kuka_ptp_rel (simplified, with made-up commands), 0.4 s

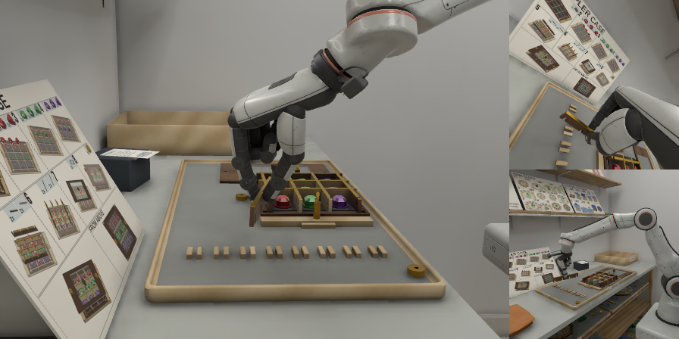R joints -28 20 90 -64 63 48, 695 182 115, 3 -21 -98, 95 -31 10, 0, tips 21 54 176, 23 76 178, 9 62 92, -14 58 82, -31 59 74. Torso joints 373. Base. Camera 765 954 332, -7 -97 -23, -100 7 2

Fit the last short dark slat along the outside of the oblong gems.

PTP_REL {A1 1.62, A2 3.16, A3 -5.07, A4 -8.76, A5 29.34, A6 10.57}
SET_middle({middle_x 0.0, middle_y 0.3, middle_z -1.3})
SET_ring({ring_x 0.4, ring_y 1.7, ring_z -1.6})
SET_little({little_x -0.4, little_y 0.8, little_z -0.9})
